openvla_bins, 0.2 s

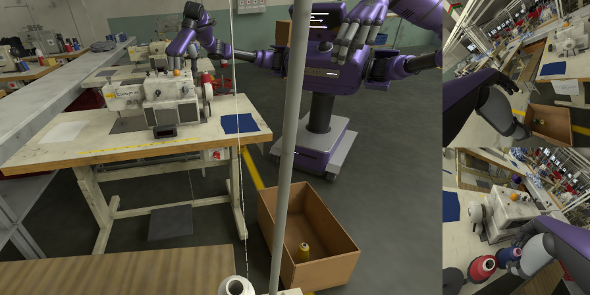R -186 -390 1314, 12 81 58, -65 50 -57, 54, tips 26 41 217, 41 120 219, 11 121 219, -17 75 98, -39 73 90. L 526 -383 1013, -8 86 50, 65 -33 68, 129, tips 26 -2 218, 41 -155 219, 11 -160 219, -17 -70 115, -37 -68 105. Camera 1270, -6 -85 -53

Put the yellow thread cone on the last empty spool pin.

127 113 120 128 128 128 112 128 124 129 128 133 129 128 133 128 128 127 133 128 127 131 123 166 134 126 127 140 164 128 121 128 128 135 128 128 135 128 128 128 128 128 128 128
